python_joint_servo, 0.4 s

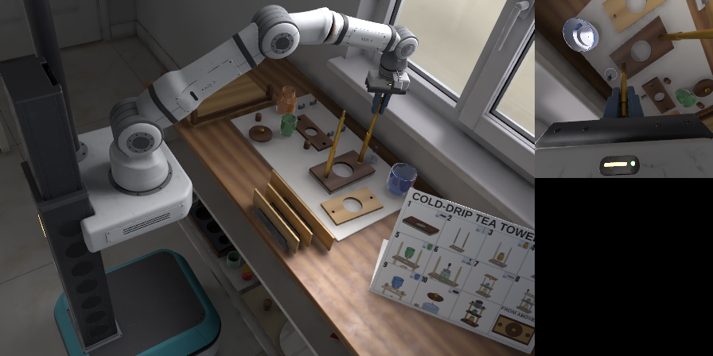R joints 12 50 55 0 75 -73, 743 -146 1012, 0 0 -100, -87 49 0, 11. Torso joints 501. Base. Camera -242 -906 1884, 44 54 -71, 84 -53 11
arm.servo_j([0.209, 0.878, 0.963, -0.003, 1.301, -1.267])
arm.gripper.move(0.011)
torso.move(0.501)
base.move(0.000, 0.000, 0.000)

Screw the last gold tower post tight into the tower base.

arm.servo_j([0.208, 0.876, 0.968, -0.007, 1.293, -0.321])
arm.gripper.move(0.000)
